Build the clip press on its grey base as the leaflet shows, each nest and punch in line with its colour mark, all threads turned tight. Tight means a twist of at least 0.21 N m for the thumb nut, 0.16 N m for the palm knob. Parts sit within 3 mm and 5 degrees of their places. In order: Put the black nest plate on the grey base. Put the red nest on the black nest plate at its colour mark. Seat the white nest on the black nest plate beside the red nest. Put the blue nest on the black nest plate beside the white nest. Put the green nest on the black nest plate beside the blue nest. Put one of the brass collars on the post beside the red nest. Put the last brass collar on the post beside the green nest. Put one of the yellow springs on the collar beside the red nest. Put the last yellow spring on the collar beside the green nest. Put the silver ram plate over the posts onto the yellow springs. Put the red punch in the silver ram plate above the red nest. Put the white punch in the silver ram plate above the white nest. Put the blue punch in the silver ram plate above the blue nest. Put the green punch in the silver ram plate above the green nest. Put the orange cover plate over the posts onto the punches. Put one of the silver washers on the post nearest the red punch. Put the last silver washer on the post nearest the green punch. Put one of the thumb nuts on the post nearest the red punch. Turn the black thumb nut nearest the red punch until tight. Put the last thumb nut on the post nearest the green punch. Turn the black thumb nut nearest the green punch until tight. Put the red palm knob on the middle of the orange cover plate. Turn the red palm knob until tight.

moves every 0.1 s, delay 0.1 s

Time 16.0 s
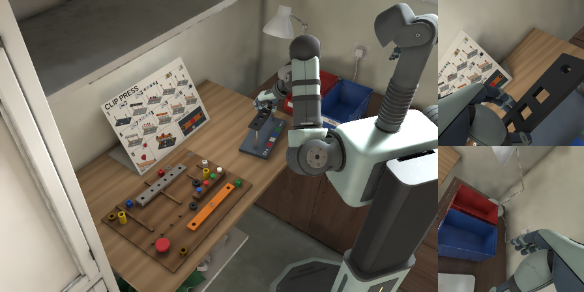C543 R670698565500600500471500596080t513490603i518589604m503590605r489590602e723661498 L547741552502600501589499455038t511487604i520436605m505436605r492464547e561643494

L499499499
hold
L500499498
hold
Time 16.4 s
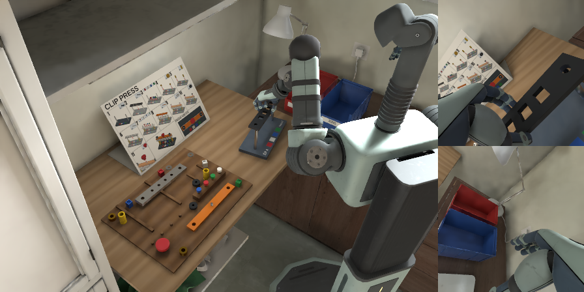C543 R670698565500600500471500596080t513490603i518589604m503590605r489590602e723661499 L546741552502600500589498455038t511487604i520436605m505436605r492464547e561643493

hold
L500498499501497500500
L500498499501495500500
L500500499500496500500
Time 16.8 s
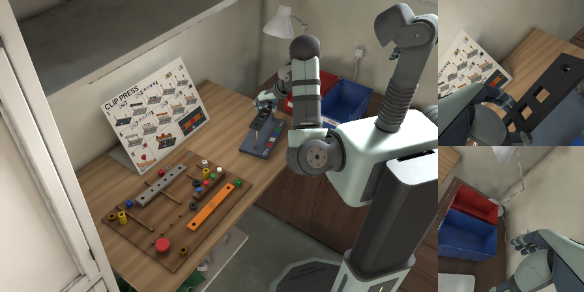C543 R670698565500600500471500596080t513490603i518589604m503590605r489590602e723661498 L547741552502600501590499457038t512487604i520436605m505436605r492464547e562643494

L499502499
L499503499t504472493m500513497
L499503498
L499504498
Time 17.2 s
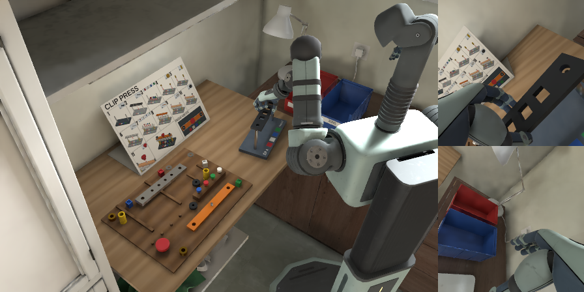C543 R670698565500600500471500596080t513490603i518589604m503590605r489590602e723661498 L547742552502600501591499460038t512487604i520436605m505436605r492464547e562644494

L499504498
hold
hold
hold
